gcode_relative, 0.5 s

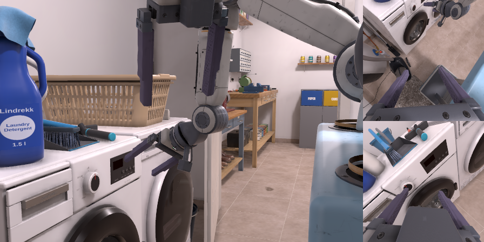R 792 -337 820, 81 -20 -55, -52 -68 -52, 80. L 538 57 1026, 22 -38 -90, -69 -71 13, 80. Camera 360 516 1040, 35 -93 -11, -94 -35 0

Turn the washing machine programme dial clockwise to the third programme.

T1 G91 G1 X36.7 Y30.5 Z-42.6 A-26.5 B-9.4 C19.5 S80.0
